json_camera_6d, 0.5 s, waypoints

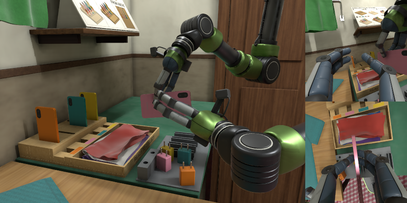R 17 -14 697, -40 88 25, 37 -10 92, 2, tips 0 -10 145, 12 9 146, -12 9 147. L 28 -3 544, -77 -46 45, 48 5 87, 25, tips 0 22 145, 12 -21 147, -12 -20 146. Base. Camera 350, -1 -97 -25
{"right": {"position": [0.017, -0.014, 0.697], "rotation": [-0.837, -0.462, 0.292, 0.375, -0.097, 0.922], "gripper": 0.002, "thumb": [0.000, -0.010, 0.145], "index": [0.012, 0.009, 0.146], "middle": [-0.012, 0.009, 0.147]}, "left": {"position": [0.028, -0.003, 0.544], "rotation": [0.422, -0.887, -0.186, 0.485, 0.048, 0.873], "gripper": 0.025, "thumb": [0.000, 0.022, 0.145], "index": [0.012, -0.021, 0.147], "middle": [-0.012, -0.020, 0.146]}, "base": [0.000, 0.000, 0.000]}

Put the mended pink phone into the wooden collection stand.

{"right": {"position": [-0.049, -0.060, 0.702], "rotation": [-0.844, -0.227, 0.486, 0.479, 0.089, 0.873], "gripper": 0.000, "thumb": [0.000, 0.011, 0.134], "index": [0.012, -0.009, 0.137], "middle": [-0.012, -0.009, 0.138]}, "left": {"position": [0.045, -0.002, 0.611], "rotation": [0.532, -0.823, -0.201, 0.476, 0.094, 0.875], "gripper": 0.025, "thumb": [0.000, 0.022, 0.145], "index": [0.012, -0.021, 0.147], "middle": [-0.012, -0.020, 0.146]}, "base": [0.000, 0.000, 0.000]}
